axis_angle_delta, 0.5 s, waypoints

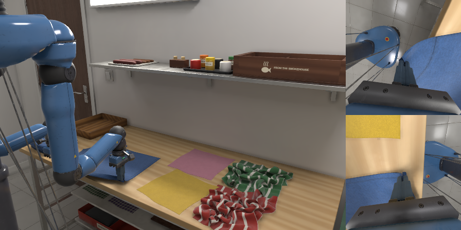R 374 -173 35, 0 0 -100, -100 -4 0, 3. L 274 172 43, 0 0 -100, 100 4 0, 4. Base. Camera -498 -1032 724, 80 51 -30, 53 -85 -2

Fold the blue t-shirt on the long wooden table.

right position: 0.6 0.0 1.0; rotation: 0.01 -0.04 -1.00 0.5; gripper: 0.1
left position: 2.5 0.0 3.0; rotation: 0.07 -1.00 -0.03 2.8; gripper: 0.0
